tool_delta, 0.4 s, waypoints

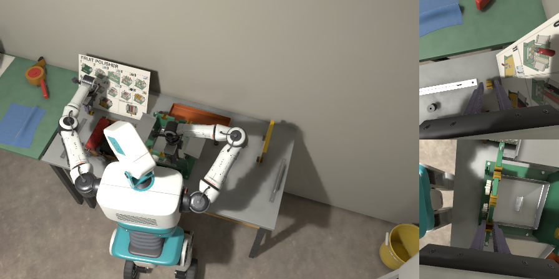R -141 1700 937, 0 100 0, 29 -1 96, 18. L -648 1769 1290, -24 97 8, 34 0 94, 31. Base. Camera 1832, 2 85 52, 100 -2 0

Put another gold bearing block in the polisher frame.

R500500510500500500482 B500500500
